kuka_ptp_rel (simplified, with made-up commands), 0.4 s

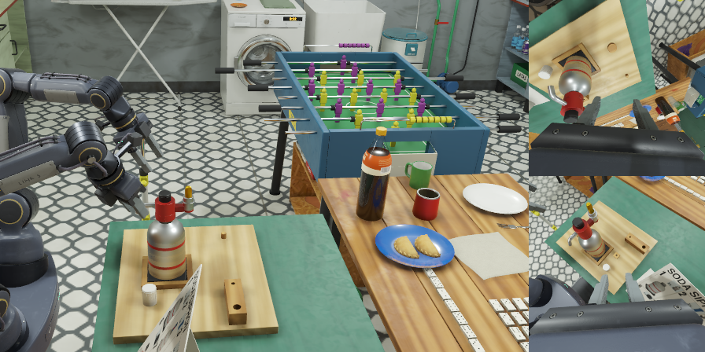R joints -51 -4 -33 82 -6 80 149, 419 -185 362, 36 36 -86, 71 -71 0, 30. L joints -1 1 29 94 -33 70 1, 446 163 310, 50 0 -87, 44 86 25, 58. Torso joints 403. Base. Camera 499 -1351 1041, 15 88 -46, 99 -14 5

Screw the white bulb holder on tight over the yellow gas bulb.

R: PTP_REL {A1 0.86, A2 -3.47, A3 0.62, A4 1.86, A5 -2.73, A6 0.98, A7 1.15}
L: PTP_REL {A1 -0.83, A2 0.01, A3 -0.27, A4 0.34, A5 -0.31, A6 0.38, A7 37.19}
